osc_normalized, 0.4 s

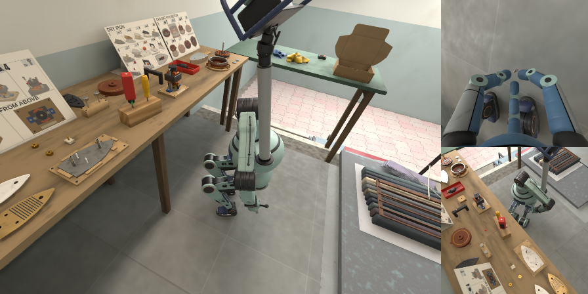R -189 124 141, -35 -39 -85, 57 63 -53, 14, tips 0 -15 147, 13 8 147, -13 7 146. Base. Camera 193 950 1412, -7 -75 -66, -99 0 10

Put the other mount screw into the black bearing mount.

[-0.015, -0.049, -0.021, 0.000, 0.000, 0.000, 0.80, 0.000, 0.000, 0.000, 0.000, 0.000, 0.000, 0.000, 0.000, 0.000, 0.000, 0.000, 0.000]
